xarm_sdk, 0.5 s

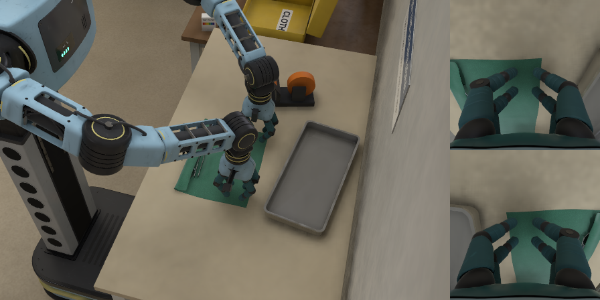R 553 -97 35, -1 0 -100, -100 1 1, 22, tips 18 -19 131, 19 19 131, -19 19 131, -19 -19 131. L 555 104 35, -1 0 -100, 100 -1 -1, 23, tips 19 20 131, 19 -19 131, -19 -19 131, -19 20 131. Base. Camera 750 -859 1145, -18 61 -77, 96 28 0
right.set_servo_cartesian([552.9, -97.4, 35.4, 179.5, 0.0, -90.8])
right.set_gripper_position(169)
right.move_thumb(18.3, -19.3, 131.3)
right.move_index(18.6, 19.1, 131.2)
right.move_middle(-18.6, 18.6, 131.1)
right.move_ring(-18.6, -19.1, 131.3)
left.set_servo_cartesian([554.9, 103.7, 34.7, -179.4, 0.1, 89.3])
left.set_gripper_position(172)
left.move_thumb(18.6, 19.6, 131.2)
left.move_index(18.6, -19.2, 130.7)
left.move_middle(-18.6, -19.5, 131.0)
left.move_ring(-18.6, 19.6, 131.0)
base.move(0.0, 0.0, 0.0)

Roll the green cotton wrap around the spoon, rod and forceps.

right.set_servo_cartesian([560.4, -97.1, 10.4, 179.9, 0.1, -90.3])
right.set_gripper_position(170)
right.move_thumb(19.1, -19.9, 131.0)
right.move_index(18.6, 19.2, 131.1)
right.move_middle(-18.6, 18.9, 131.2)
right.move_ring(-18.6, -20.1, 130.9)
left.set_servo_cartesian([561.0, 103.1, 9.9, -180.1, -0.1, 89.7])
left.set_gripper_position(175)
left.move_thumb(18.6, 19.8, 130.6)
left.move_index(18.6, -19.9, 130.9)
left.move_middle(-18.6, -19.6, 130.9)
left.move_ring(-18.6, 20.0, 130.5)
base.move(0.0, -0.1, 0.0)
